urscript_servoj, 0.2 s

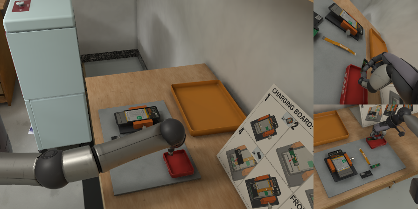R joints 111 37 69 48 -39 -71 -56, 629 -188 883, 3 7 -100, 49 87 8, 0, tips 14 31 91, 16 46 93, 6 38 53, -8 36 47. Torso joints 568. Base. Camera 383 -870 1574, 22 78 -58, 96 -27 1
servoj([1.9369, 0.6507, 1.2066, 0.8409, -0.6722, -1.2385, -0.9822])
rq_move(255)
set_thumb([0.014, 0.031, 0.091])
set_index([0.016, 0.046, 0.093])
set_middle([0.006, 0.038, 0.053])
set_ring([-0.008, 0.036, 0.047])
set_torso([0.568])
set_base([0.000, 0.000, 0.0000])

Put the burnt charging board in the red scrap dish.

servoj([1.8830, 0.6159, 1.1967, 0.6959, -0.6630, -1.2402, -1.0300])
set_thumb([0.016, 0.043, 0.083])
set_index([0.018, 0.034, 0.084])
set_middle([0.006, 0.038, 0.052])
